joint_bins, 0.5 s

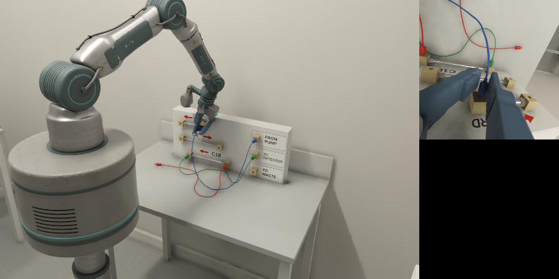R joints 36 59 85 28 42 -34, 574 -300 992, 14 28 -95, 39 87 31, 16. Torso joints 410. Base. Camera -914 -456 1615, 91 6 -41, 7 -100 2

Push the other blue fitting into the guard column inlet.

128 126 131 129 127 127 67 128 128 128 128
